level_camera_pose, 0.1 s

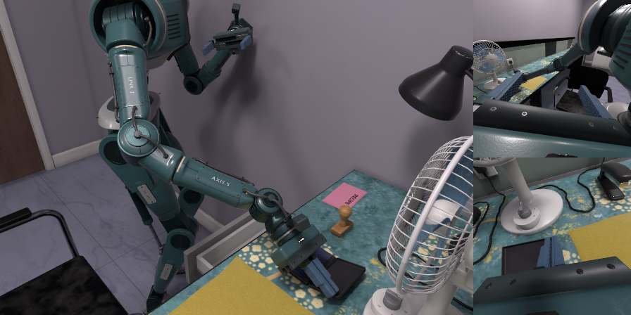R 184 576 469, 59 51 -63, -73 0 -69, 2. L -38 244 1059, -27 7 -96, -94 21 28, 110. Camera 1373, 0 50 86, 100 0 0
R546644367559551437427500431002 L491561515473507404406521528110

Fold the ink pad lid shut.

R545642369564536432427500431000
